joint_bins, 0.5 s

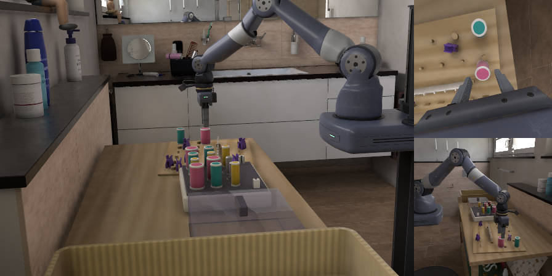R joints 36 62 60 0 57 -36, 526 -338 873, 0 0 -100, 0 -100 0, 54. Torso joints 555. Base. Camera 703 1532 1256, -9 -97 -23, -99 10 -3

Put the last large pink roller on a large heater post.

128 127 129 128 128 128 125 128 128 128 128
